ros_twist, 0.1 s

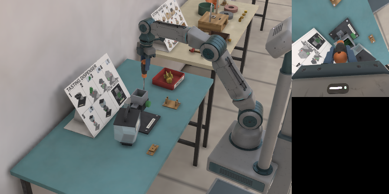R 626 46 1079, 3 5 -100, -89 45 0, 32. Base. Camera -285 1510 2092, 43 -70 -57, -85 -53 0

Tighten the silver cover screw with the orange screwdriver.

twist: {linear: {x: 0.008, y: -0.001, z: -0.001}, angular: {x: -0.02, y: -0.04, z: 2.22}}
gripper: {position: 0.023}
cmd_vel: {linear: {x: 0.000, y: 0.000}, angular: {z: 0.00}}
